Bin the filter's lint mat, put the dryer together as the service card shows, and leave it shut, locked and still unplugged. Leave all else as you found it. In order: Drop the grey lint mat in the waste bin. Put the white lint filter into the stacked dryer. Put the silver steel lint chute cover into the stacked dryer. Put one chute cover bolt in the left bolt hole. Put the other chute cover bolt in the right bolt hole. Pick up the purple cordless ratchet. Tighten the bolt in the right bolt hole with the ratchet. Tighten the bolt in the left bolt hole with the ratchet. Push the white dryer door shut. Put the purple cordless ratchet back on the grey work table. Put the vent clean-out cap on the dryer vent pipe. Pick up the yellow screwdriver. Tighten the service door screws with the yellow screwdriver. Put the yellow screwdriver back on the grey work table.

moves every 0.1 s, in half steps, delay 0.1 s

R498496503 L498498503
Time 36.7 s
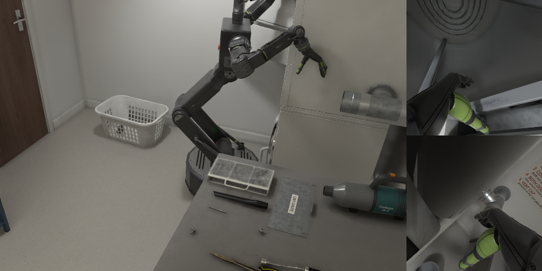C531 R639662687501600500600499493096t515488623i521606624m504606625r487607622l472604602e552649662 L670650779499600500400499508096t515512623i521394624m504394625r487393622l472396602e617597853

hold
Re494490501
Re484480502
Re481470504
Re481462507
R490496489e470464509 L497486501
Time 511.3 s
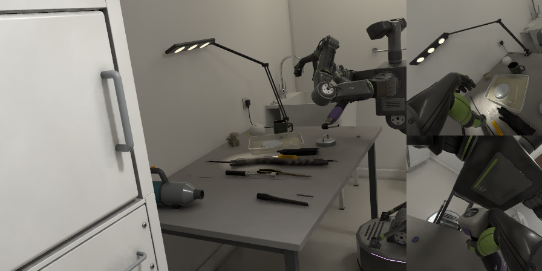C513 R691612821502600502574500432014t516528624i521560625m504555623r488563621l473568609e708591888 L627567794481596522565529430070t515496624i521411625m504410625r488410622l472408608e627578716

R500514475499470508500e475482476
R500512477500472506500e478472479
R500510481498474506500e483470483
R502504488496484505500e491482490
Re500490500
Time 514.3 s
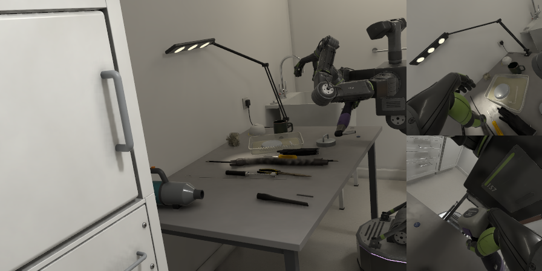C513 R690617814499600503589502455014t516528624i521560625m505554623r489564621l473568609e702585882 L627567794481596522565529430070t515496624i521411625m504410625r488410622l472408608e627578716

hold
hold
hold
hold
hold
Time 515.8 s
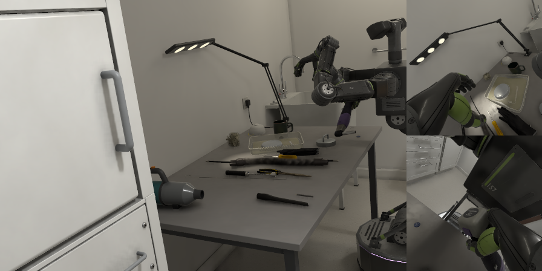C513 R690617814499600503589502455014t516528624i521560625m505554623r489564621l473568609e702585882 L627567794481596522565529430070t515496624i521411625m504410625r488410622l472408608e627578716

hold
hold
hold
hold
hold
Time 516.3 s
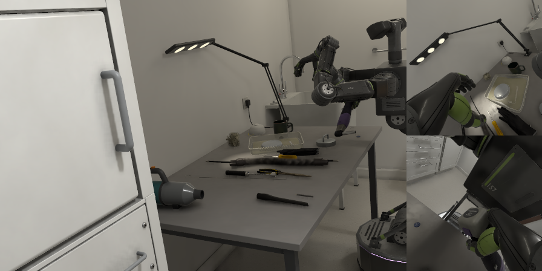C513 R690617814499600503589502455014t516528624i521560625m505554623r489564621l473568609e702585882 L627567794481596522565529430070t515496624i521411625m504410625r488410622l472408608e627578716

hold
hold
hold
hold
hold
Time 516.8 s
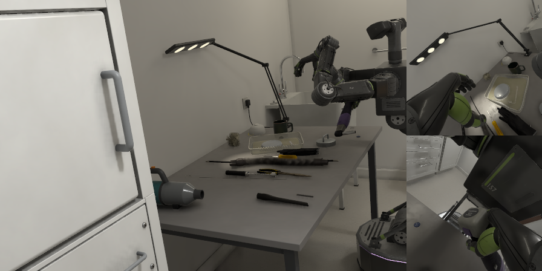C513 R690617814499600503589502455014t516528624i521560625m505554623r489564621l473568609e702585882 L627567794481596522565529430070t515496624i521411625m504410625r488410622l472408608e627578716

hold
hold
hold
hold
hold
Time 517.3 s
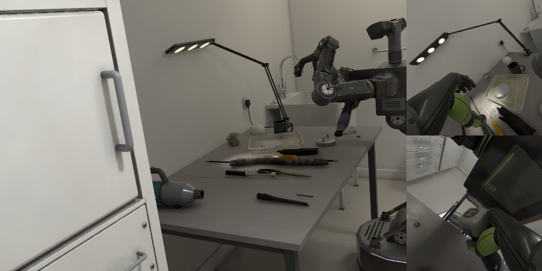C513 R690617814499600503589502455014t516528624i521560625m505554623r489564621l473568609e702585882 L627567794481596522565529430070t515496624i521411625m504410625r488410622l472408608e627578716

hold
hold
hold
hold
hold
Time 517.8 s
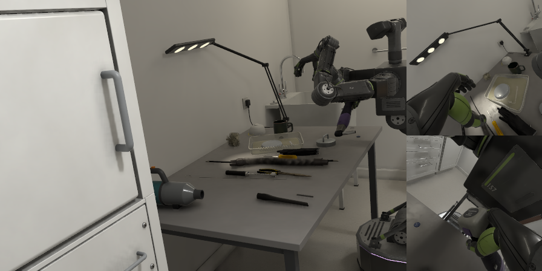C513 R690617814499600503589502455014t516528624i521560625m505554623r489564621l473568609e702585882 L627567794481596522565529430070t515496624i521411625m504410625r488410622l472408608e627578716

hold
hold
hold
hold
hold
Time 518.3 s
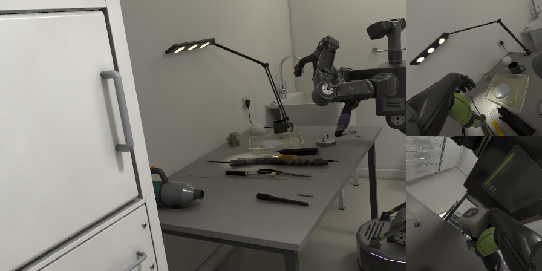C513 R690617814499600503589502455014t516528624i521560625m505554623r489564621l473568609e702585882 L627567794481596522565529430070t515496624i521411625m504410625r488410622l472408608e627578716

R504516501
R506540502t494514496r500497499l501496499
R506552502495500502500
R504550501
R506550502e509530503
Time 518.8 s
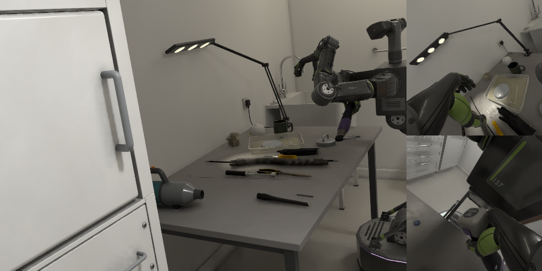C513 R690627815499600503589502454014t516528624i521560625m505554623r489564621l473568609e703593883 L627567794481596522565529430070t515496624i521411625m504410625r488410622l472408608e627578716

R506544502e509526503
R504524501e506512502
hold
R502492501494500504500
R504492499
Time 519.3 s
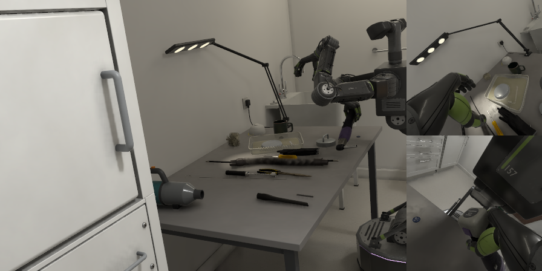C513 R690636815499600503589502455014t516528624i521560625m505554623r489564621l473568609e704596884 L627567794481596522565529430070t515496624i521411625m504410625r488410622l472408608e627578716

hold
hold
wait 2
R501492503
hold
hold
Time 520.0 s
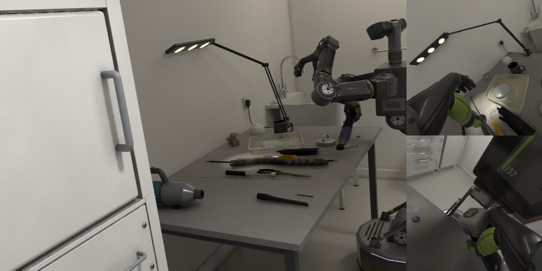C513 R690636815499600502589502454014t516528624i521560625m505554623r489564621l473568609e704596884 L627567794481596522565529430070t515496624i521411625m504410625r488410622l472408608e627578716

R504494501
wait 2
R502492501
hold
R502494501
R503498499
R503500499
R504502501
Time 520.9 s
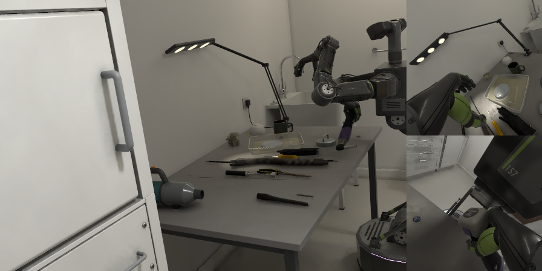C513 R690637815499600502589502454014t516528624i521560625m505554623r489564621l473568609e705597884 L627567794481596522565529430070t515496624i521411625m504410625r488410622l472408608e627578716

R504502501
R503502499
R503502499
R503502499
R504502501
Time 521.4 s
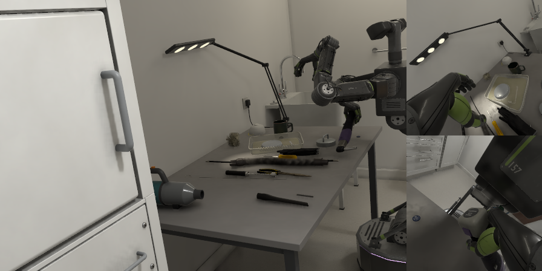C513 R690639815499600503589502454014t516528624i521560625m505554623r489564621l473568609e705598884 L627567794481596522565529430070t515496624i521411625m504410625r488410622l472408608e627578716

R502502501
R502502501
R503500499
R504500499
R504502499
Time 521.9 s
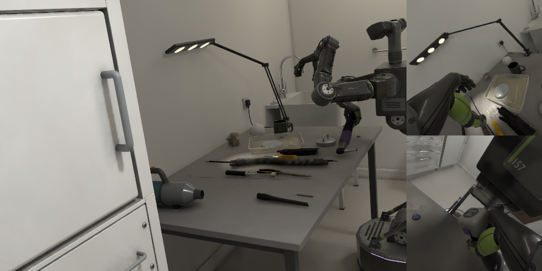C513 R690642815499600502589502454014t516528624i521560625m505554623r489564621l473568609e705600884 L627567794481596522565529430070t515496624i521411625m504410625r488410622l472408608e627578716

R502502501
R502502501
R502502501
hold
hold
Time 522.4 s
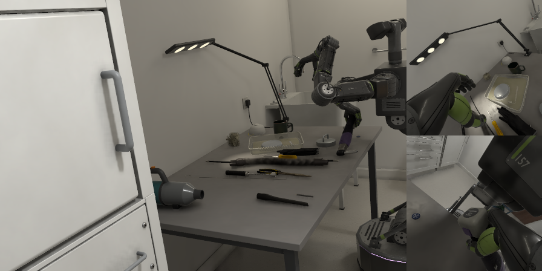C513 R690644815499600503589502454014t516528624i521560625m505554623r489564621l473568609e705601884 L627567794481596522565529430070t515496624i521411625m504410625r488410622l472408608e627578716

hold
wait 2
R504496501
R504500499
R503504499
R503502499
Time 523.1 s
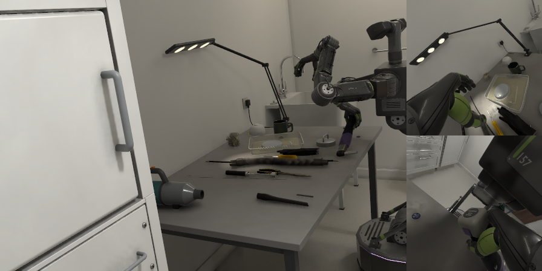C513 R690645815499600503589502454014t516528624i521560625m505554623r489564621l473568609e706602884 L627567794481596522565529430070t515496624i521411625m504410625r488410622l472408608e627578716

R502502501495500502500
R502504501
R502504501
R502490501497500503500
hold
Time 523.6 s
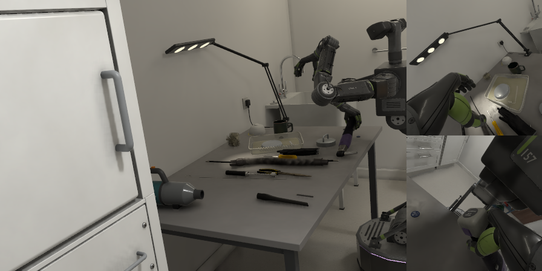C513 R690647815498600501589502454014t515528624i521560625m505554623r489563621l473568608e706603884 L627567794481596522565529430070t515496624i521411625m504410625r488410622l472408608e627578716

hold
R504492499
hold
hold
hold
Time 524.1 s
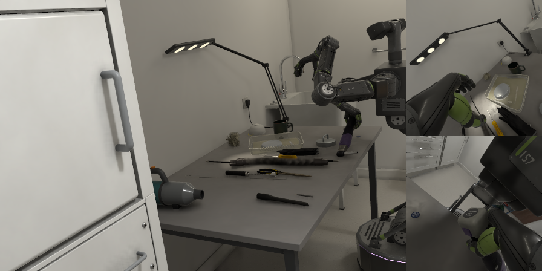C513 R691646815499600502589502454014t515528624i521560625m505554623r489563621l473568608e706602884 L627567794481596522565529430070t515496624i521411625m504410625r488410622l472408608e627578716

hold
hold
hold
R507506505492500506500
R510520508488500511500
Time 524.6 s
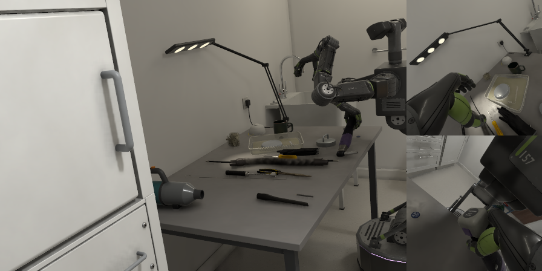C513 R691647815498600500589502454014t515528624i521560625m505554623r489563621l473568608e707603885 L627567794481596522565529430070t515496624i521411625m504410625r488410622l472408608e627578716

R513526511485500512500
R513524511485500512500
R511524510485500512500
R510524508485500512500
R508526507485500512500
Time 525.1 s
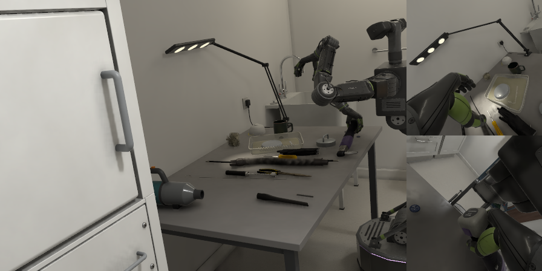C513 R693656818488599489588506454014t515528624i521560625m505554623r489563621l473568608e717609890 L627567794481596522565529430070t515496624i521411625m504410625r488410622l472408608e627578716

R508528507486500510500
R508528507486500510500
R508526507485500512500
R508526507485498512500
R507524505486498510500
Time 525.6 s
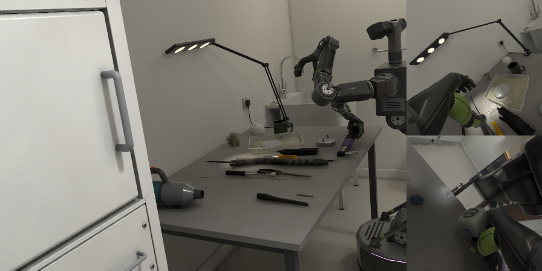C513 R694665819479595478588508453014t515528624i521560625m505554623r489563621l473568608e727615894 L627567794481596522565529430070t515496624i521411625m504410625r488410622l472408608e627578716

R506512502
R504500501
hold
hold
hold
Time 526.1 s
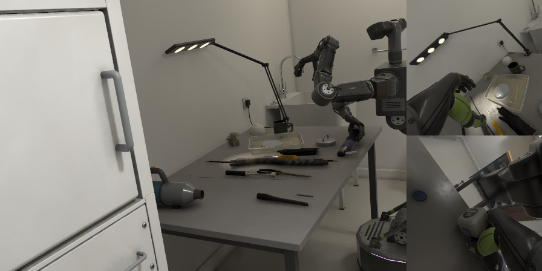C513 R694667819477594475588509453014t515528624i521560625m505554623r489563621l473568608e729617895 L627567794481596522565529430070t515496624i521411625m504410625r488410622l472408608e627578716

hold
hold
hold
hold
Rt496513496l503496500
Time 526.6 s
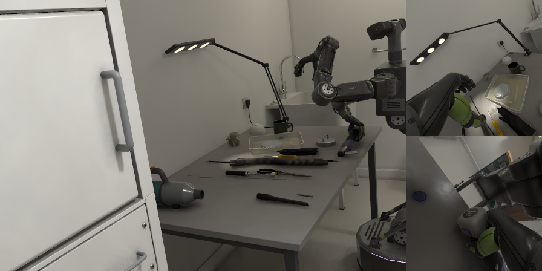C513 R694667819477594475588509453014t515528624i521560625m505554623r489563621l473568608e729617895 L627567794481596522565529430070t515496624i521411625m504410625r488410622l472408608e627578716

hold
hold
hold
hold
Rr500497499l501497499
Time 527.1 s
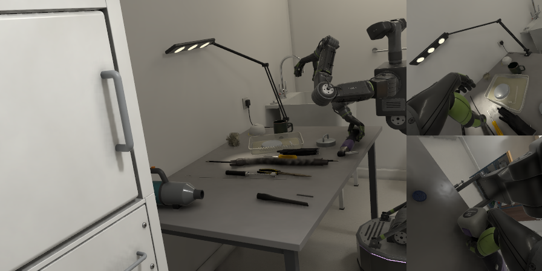C513 R694667819477594475588509453014t516528624i521560625m505554623r489563621l473568609e729617895 L627567794481596522565529430070t515496624i521411625m504410625r488410622l472408608e627578716

hold
hold
hold
hold
hold
